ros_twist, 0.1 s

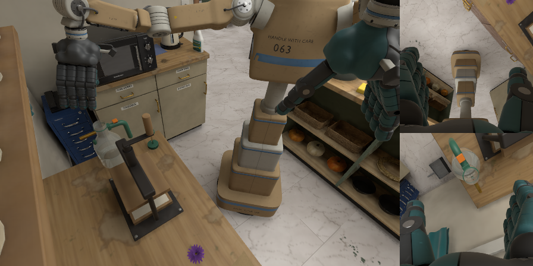R 492 -752 361, 19 -10 -98, 94 29 15, 156, tips 0 -96 181, 43 93 184, 14 93 184, -14 93 184, -43 93 184. L 646 -20 509, -1 0 -100, 0 -100 0, 156, tips 0 97 180, 43 -93 183, 14 -93 183, -14 -93 183, -43 -93 183. Camera 1046 -230 797, -69 -13 -71, -19 98 1

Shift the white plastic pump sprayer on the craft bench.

right_twist: {linear: {x: 0.033, y: 0.059, z: -0.103}, angular: {x: 0.17, y: 0.20, z: -0.20}}
right_gripper: {position: 0.156}
right_thumb: {thumb_x: 0.000, thumb_y: 0.000, thumb_z: 0.000}
right_index: {index_x: 0.000, index_y: 0.000, index_z: 0.000}
right_middle: {middle_x: 0.000, middle_y: 0.000, middle_z: 0.000}
right_ring: {ring_x: 0.000, ring_y: 0.000, ring_z: 0.000}
right_little: {little_x: 0.000, little_y: 0.000, little_z: 0.000}
left_twist: {linear: {x: 0.002, y: -0.003, z: 0.002}, angular: {x: 0.00, y: 0.00, z: 0.00}}
left_gripper: {position: 0.156}
left_thumb: {thumb_x: 0.000, thumb_y: 0.000, thumb_z: 0.000}
left_index: {index_x: 0.000, index_y: 0.000, index_z: 0.000}
left_middle: {middle_x: 0.000, middle_y: 0.000, middle_z: 0.000}
left_ring: {ring_x: 0.000, ring_y: 0.000, ring_z: 0.000}
left_little: {little_x: 0.000, little_y: 0.000, little_z: 0.000}
